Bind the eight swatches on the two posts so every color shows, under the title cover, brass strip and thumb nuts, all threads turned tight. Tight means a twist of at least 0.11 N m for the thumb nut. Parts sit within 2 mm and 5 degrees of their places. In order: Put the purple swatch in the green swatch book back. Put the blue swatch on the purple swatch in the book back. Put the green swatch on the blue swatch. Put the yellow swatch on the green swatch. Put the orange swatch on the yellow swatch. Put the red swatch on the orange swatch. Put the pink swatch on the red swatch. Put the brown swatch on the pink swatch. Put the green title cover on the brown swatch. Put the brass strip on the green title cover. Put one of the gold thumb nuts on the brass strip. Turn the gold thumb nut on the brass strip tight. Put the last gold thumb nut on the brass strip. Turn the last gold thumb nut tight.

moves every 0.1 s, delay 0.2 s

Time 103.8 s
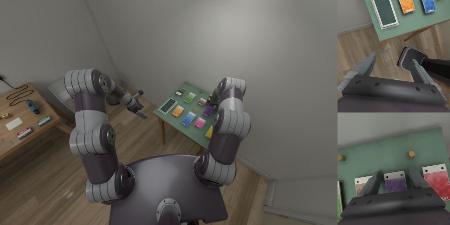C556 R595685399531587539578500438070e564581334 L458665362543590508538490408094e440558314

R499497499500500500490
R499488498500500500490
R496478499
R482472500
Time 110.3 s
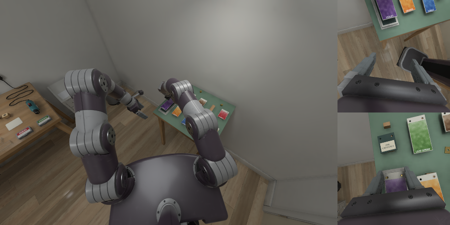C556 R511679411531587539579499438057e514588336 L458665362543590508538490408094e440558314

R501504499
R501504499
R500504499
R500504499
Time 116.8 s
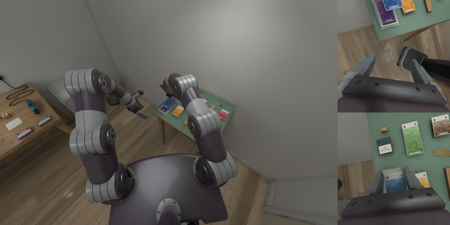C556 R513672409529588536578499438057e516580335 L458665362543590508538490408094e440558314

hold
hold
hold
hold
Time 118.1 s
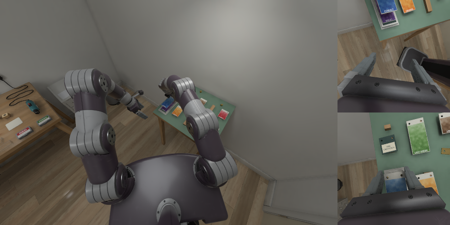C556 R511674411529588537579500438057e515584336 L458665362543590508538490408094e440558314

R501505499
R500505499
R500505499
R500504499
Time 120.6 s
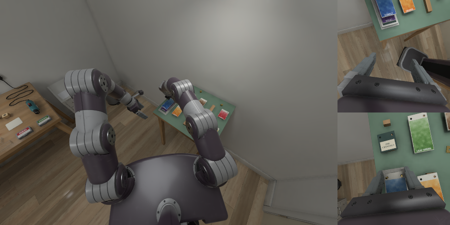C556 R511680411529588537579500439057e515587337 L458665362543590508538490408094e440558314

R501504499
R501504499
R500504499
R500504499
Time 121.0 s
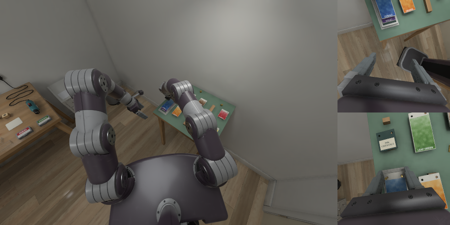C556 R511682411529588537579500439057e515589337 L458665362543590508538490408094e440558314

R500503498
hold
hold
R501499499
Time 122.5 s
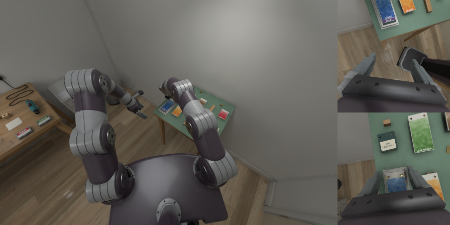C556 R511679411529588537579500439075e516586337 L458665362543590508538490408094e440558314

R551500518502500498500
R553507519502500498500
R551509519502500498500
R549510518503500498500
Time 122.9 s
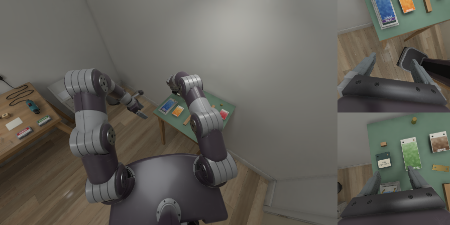C556 R528671417530587539579500439075e525582339 L458665362543590508538490408094e440558314

R543510515
R536510512
R526508509
R517506506
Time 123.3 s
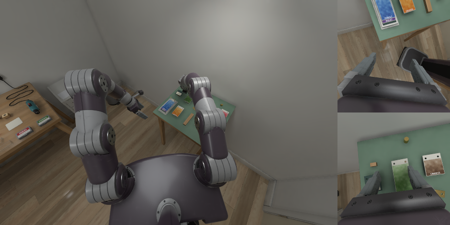C556 R548675425532585541579500439075e535587343 L458665362543590508538490408094e440558314

R509504502
hold
hold
R500499499
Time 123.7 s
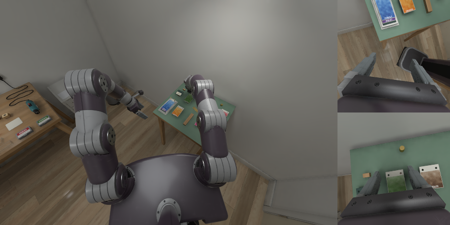C556 R556678428532585542579500439075e540592344 L458665362543590508538490408094e440558314

hold
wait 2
R500506500
R501513502
R502515502500499500500
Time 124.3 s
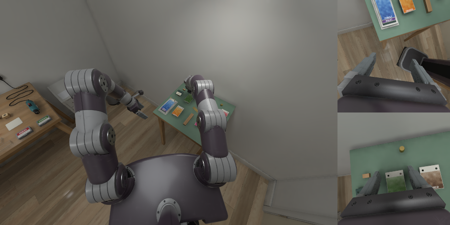C556 R556678428532585542579500439075e540592344 L458665362543590508538490408094e440558314

R501511501
R501506500
R500501499501500500500
hold
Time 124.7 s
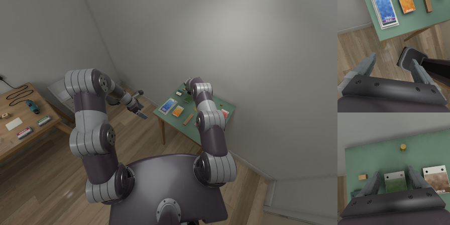C556 R557684429532585542580500440075e540598346 L458665362543590508538490408094e440558314

hold
hold
hold
R500498499500500500460
R500498499500500500460
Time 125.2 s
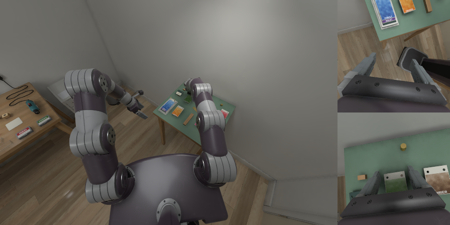C556 R557685429532585542580500440075e540598346 L458665362543590508538490408094e440558314

R500499498500500500460
R500499498500500500490
R500493499500500500490
R500483499500500500490
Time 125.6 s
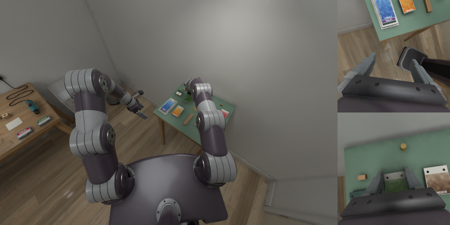C556 R557685429532585542580500440057e540598346 L458665362543590508538490408094e440558314

R492474495
R478468489
R464470484500501500500
R454480480
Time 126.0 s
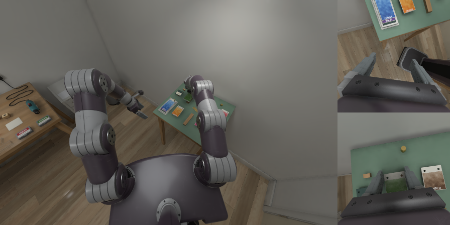C556 R556679429532585543580500440057e539593344 L458665362543590508538490408094e440558314

R449491478
R448498477499501500500
R449499478
R451499479500501500500
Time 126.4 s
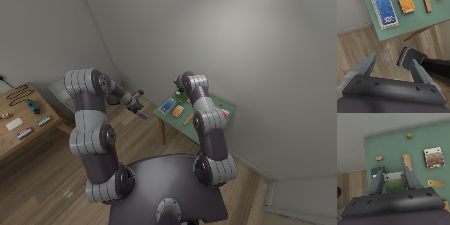C556 R535670420533584543579500439057e530583340 L458665362543590508538490408094e440558314

R457501481
R465505484
R477508489
R489510495
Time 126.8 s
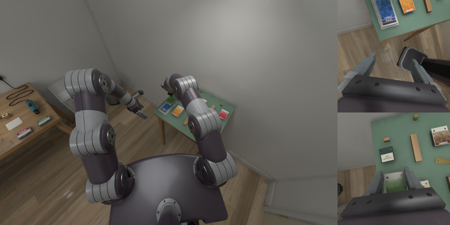C556 R516670413533584542578500438057e518581336 L458665362543590508538490408094e440558314

R497508498
R500503499
hold
hold
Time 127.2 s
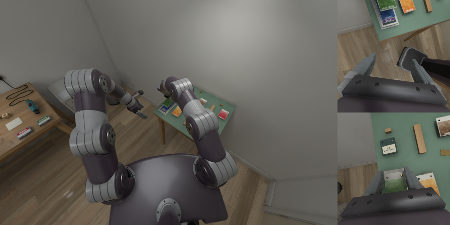C556 R511674411533585542578500438057e514584335 L458665362543590508538490408094e440558314

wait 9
R501500499
R501501500
R501502500
R501503499
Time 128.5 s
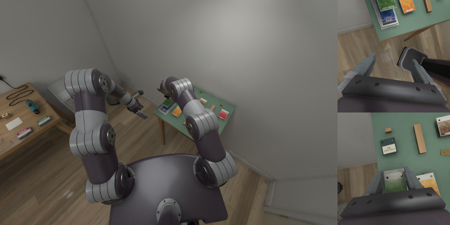C556 R511674411533585542578500438057e514584335 L458665362543590508538490408094e440558314

R501504499500499500500
R501505499
R501504499
R500504499
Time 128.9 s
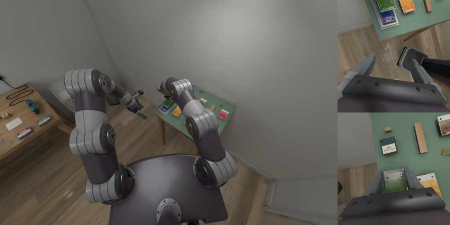C556 R511676411533585542579500438057e514585335 L458665362543590508538490408094e440558314

R500504499
R500506499
R500500500
R500500499
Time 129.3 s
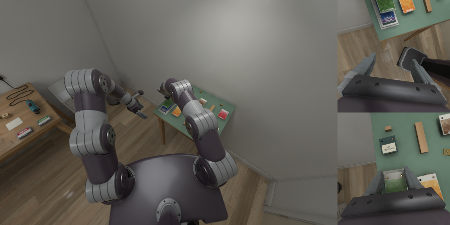C555 R511677411533584542579500439057e514586336 L458665362543590508538490408094e440558315

hold
hold
hold
hold
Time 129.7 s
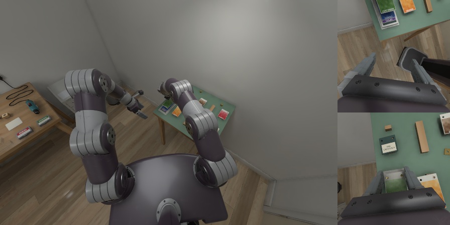C556 R511678411533585542579500439057e514586335 L458665362543590508538490408094e440558314

hold
R501499499
hold
hold
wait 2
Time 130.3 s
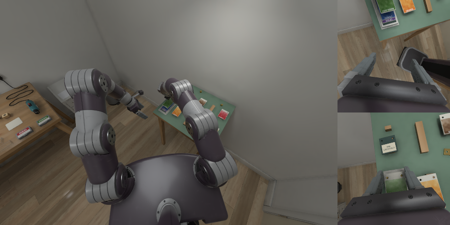C556 R511677411533585542579500439057e514586336 L458665362543590508538490408094e440558314

R500500499
R500501499
R501502499
R501504499
R501505499
R500505499
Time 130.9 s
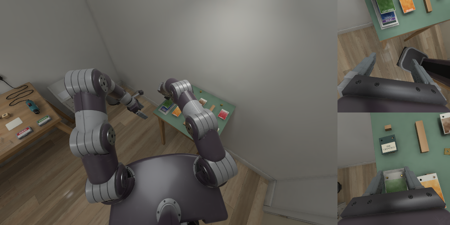C556 R511678411533585542579500439057e514587336 L458665362543590508538490408094e440558314

R500504499
R500504499
R501504499
R501504499
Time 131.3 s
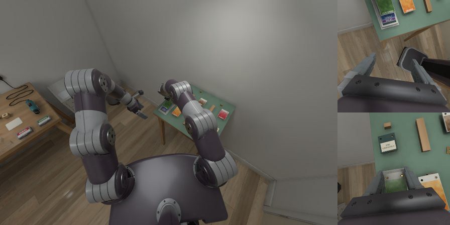C556 R511680411533585542579500439057e514589336 L458665362543590508538490408094e440558314

hold
hold
hold
R500500499500500500518
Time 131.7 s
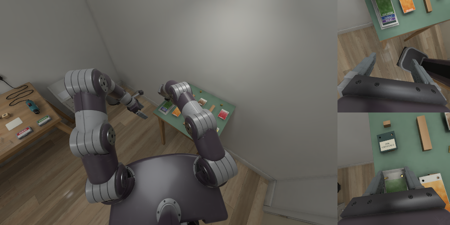C556 R511682411533585542579500439057e513590337 L458665362543590508538490408094e440558314

hold
hold
hold
R501492499
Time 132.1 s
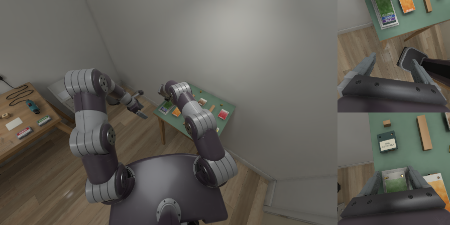C556 R511683411533585542579500439075e513590337 L458665362543590508538490408094e440558314

R501482499
R506473494
R514467487
R525473477499501501500
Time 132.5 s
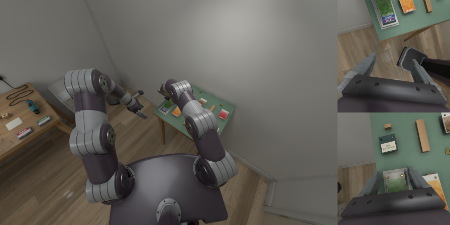C556 R512678411533585542579500439075e514588336 L458665362543590508538490408094e440558314

R536487468498501501500
R543499462498500501500
R545503461498500501500
R545504460497501501500
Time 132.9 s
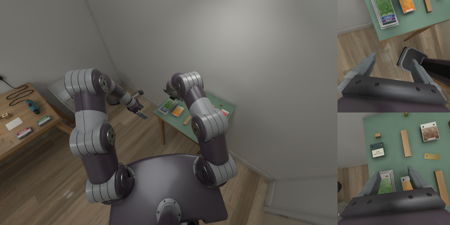C556 R523670401532585541579500439075e520573331 L458665362543590508538490408094e440558314

R544505460497501501500
R544505460498501501500
R543505460498501502500
R543505460497500502500
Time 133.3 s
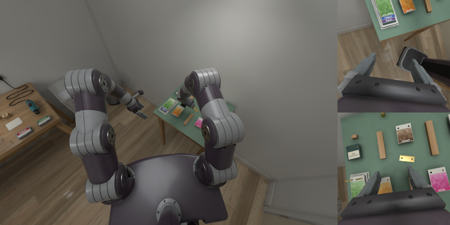C556 R539671387530587539579500438075e530564324 L458665362543590508538490408094e440558314

R544505459497500501500
R544505460
R543505461498501501500
R543505461
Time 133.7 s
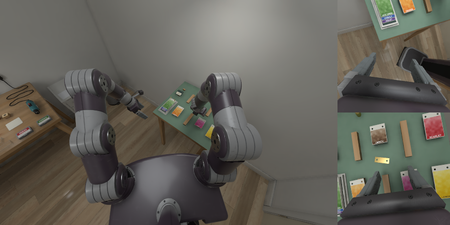C556 R558673371528589537579501438075e542561315 L458665362543590508538490408094e440558315

R541504462
R538505465499500500500
R531505472
R523506479
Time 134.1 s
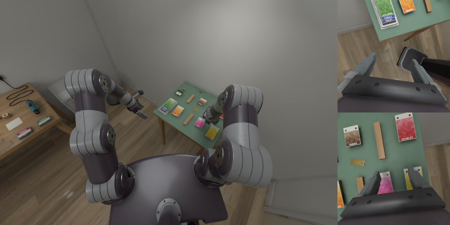C556 R577675353527590535579501438075e552562303 L458665362543590508538490408094e440558315

R515505486
R509504492
hold
hold
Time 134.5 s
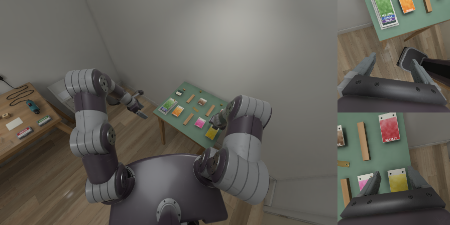C555 R586678346527590535579501438075e556565295 L458665362543590508538490408094e440558315

hold
R500499499
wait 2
R501507500
R503514501
R503515501500501500500e504513508
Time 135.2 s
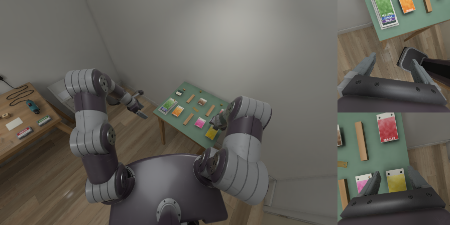C555 R587678345527590535579500438075e556566294 L458665362543590508538490408094e440558315

R503511501
R501506501
hold
hold
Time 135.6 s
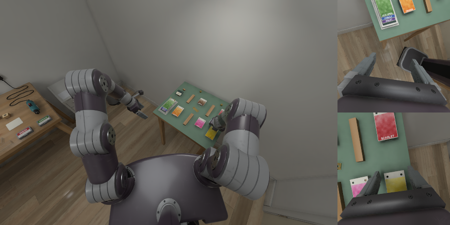C556 R588684346527590534578500438075e558571297 L458665362543590508538490408094e440558315

hold
R500499499500500500460
R500499499500500500460
R500499499500500500460
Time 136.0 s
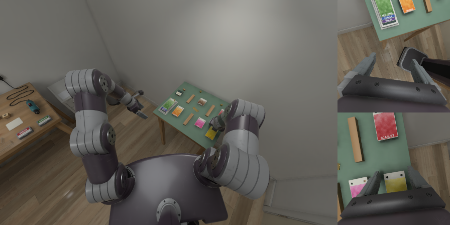C555 R588685346527590534578500437075e558572297 L458665362543590508538490408094e440558315

R500499499500500500490
R500497499500500500490
R500488499500500500490
R497478502
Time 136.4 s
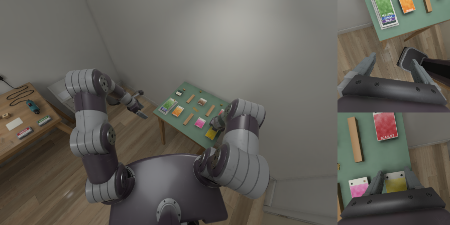C555 R588685346527590534578500437057e558572297 L458665362543590508538490408094e440558315

R486474511
R473475522
R462481531
R458488535
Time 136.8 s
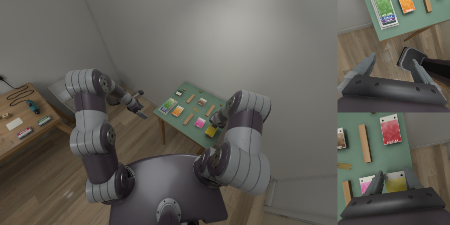C555 R586677349527590534578500437057e557564299 L458665363543590508538490408094e440558315

R456492536
R456494536
R456496536501499500500
R456497536
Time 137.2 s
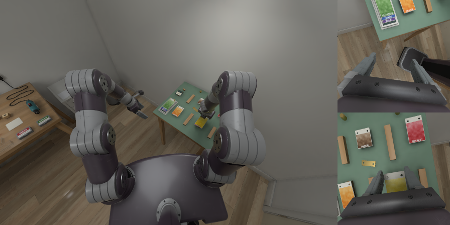C556 R569672362528590534578499437057e549557312 L458665362542590508538490408094e440558315

R455498537
R455499538
R456499537
R456499537
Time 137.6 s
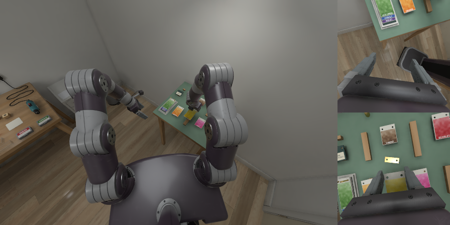C556 R548671380528590534578499438057e538558323 L458665362542590508538490408094e440558315

R455499537
R456499536
R457499535
R459500534
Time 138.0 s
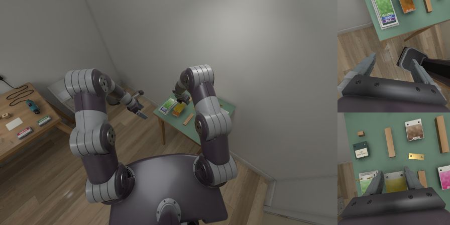C556 R530671395528590534578499438057e527565330 L458665362542590508538490408094e440558314

R466502528
R473505522
R485508513
R494510505
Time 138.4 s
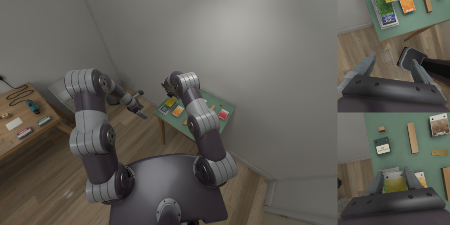C556 R514671408528590534578499438057e518577335 L458665362543590508538490408094e440558314

R499506501
hold
hold
hold
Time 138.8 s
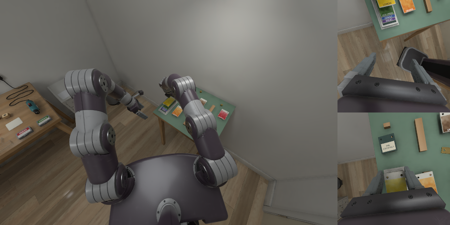C556 R511675411527590534578500438057e516583337 L458665362543590508538490408094e440558314

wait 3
R501500499
R501501499
R500502499
R500503498
R501505498
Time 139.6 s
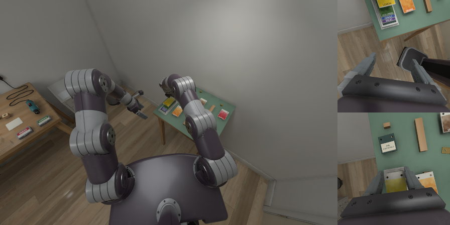C556 R511675411527590534578500438057e516583337 L458665362543590508538490408094e440558314

R501505499
R501505499
R500504499
R500504499
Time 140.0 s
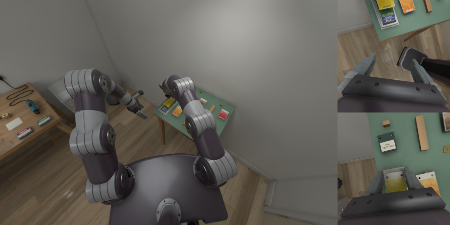C556 R511677411527590534578500438057e516585338 L458665362543590508538490408094e440558314

R500504499
R501504499
R501504499
R501505499
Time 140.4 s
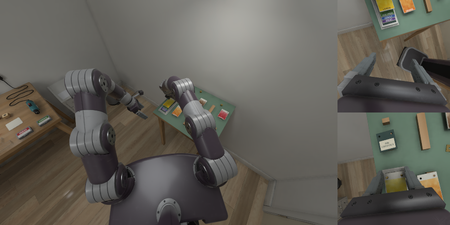C556 R511680411527590534578500438057e516586338 L458665362543590508538490408094e440558314

R500505499
R500504499
hold
hold
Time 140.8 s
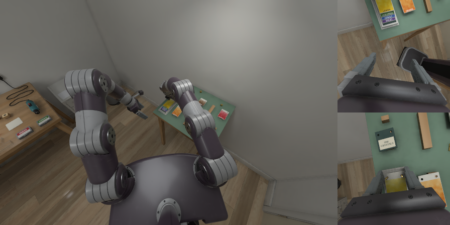C556 R511682411527590534578500438057e515588339 L458665362543590508538490408094e440558314

hold
R501499498500500500518
hold
hold
hold
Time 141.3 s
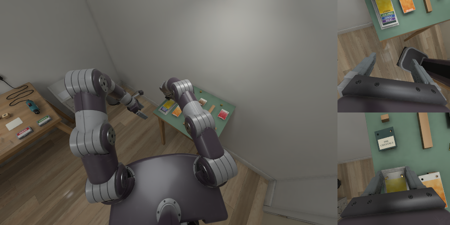C556 R511682411527590534578500438061e515589339 L458665362543590508538490408094e440558314

R500493499
R500483499
R505474494501500500500
R513469484502499499500
R521477473502497498500
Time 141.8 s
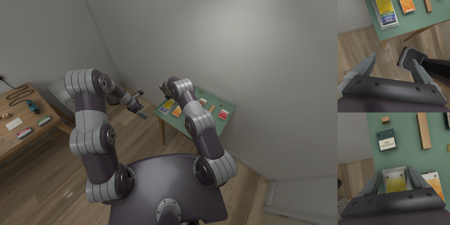C556 R511679411527590534578500438075e516586338 L458665362543590508538490408094e440558314

R528494465503496497500
R527510465503496497500
R522517470
R515516478500499499500
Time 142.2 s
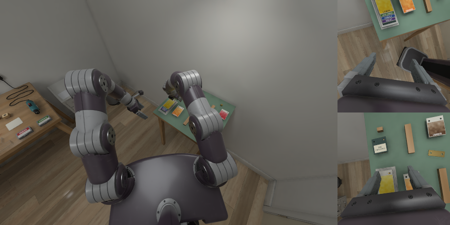C556 R519671401528588539581500441075e520571332 L458665362543590508538490408094e440558315

R510511485
R505506492
R503502496
hold
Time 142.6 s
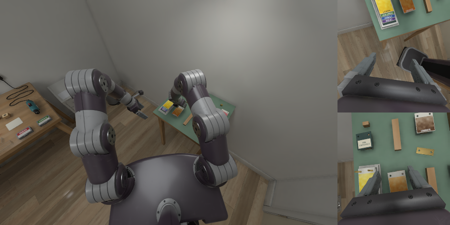C556 R526678392528587541582500443075e522570330 L458665362543590508538490408094e440558314

hold
hold
hold
R501507500
R502514501
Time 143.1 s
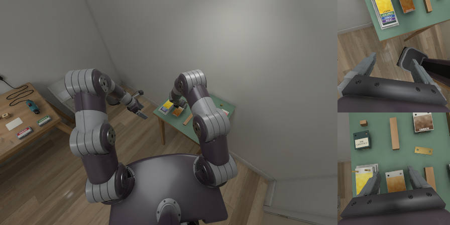C556 R527678391529587541582500443075e522570330 L458665362543590508538490408094e440558315

R502515501
R501511501
R501506499
hold
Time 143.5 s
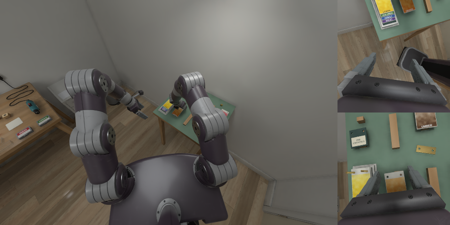C556 R527683392529587541582500443075e522574332 L458665362543590508538490408094e440558314

hold
R500499499500500500460
R500499500500500500460
R500499500501500500460
